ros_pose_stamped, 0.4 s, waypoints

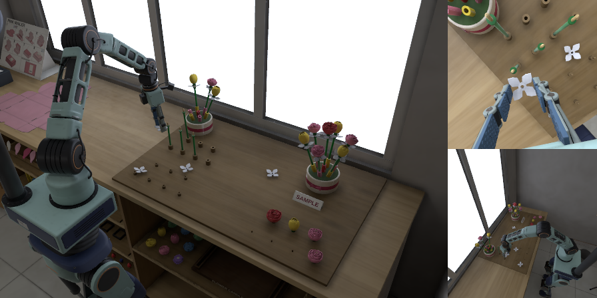R 578 135 163, 9 -4 -100, -43 -90 0, 44. Base. Camera -507 -971 1152, 65 47 -60, 56 -83 -3
pose: {position: {x: 0.5782, y: 0.1353, z: 0.1634}, orientation: {x: 0.974, y: -0.221, z: 0.049, w: 0.010}}
gripper: {position: 0.0438}
base: {forward: 0.0000, left: 0.0000, turn_left: 0.000}

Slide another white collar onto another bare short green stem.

pose: {position: {x: 0.6096, y: 0.1294, z: 0.1974}, orientation: {x: 0.941, y: -0.334, z: 0.046, w: 0.016}}
gripper: {position: 0.0402}
base: {forward: 0.0001, left: 0.0002, turn_left: 0.000}
